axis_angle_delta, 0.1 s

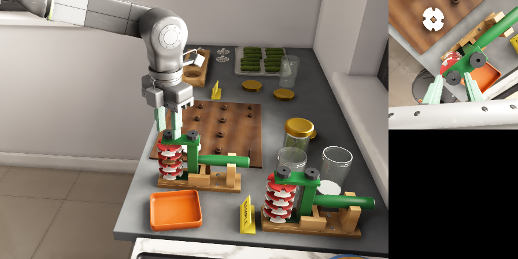R 528 -320 153, -1 0 -100, -10 -100 0, 38. Base. Camera 28 -770 596, 67 50 -55, 60 -80 -1

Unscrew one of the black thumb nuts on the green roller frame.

position: 0.0 -0.1 -0.7; rotation: -0.35 -0.36 0.87 0.2
base: 0.0 0.0 0.0
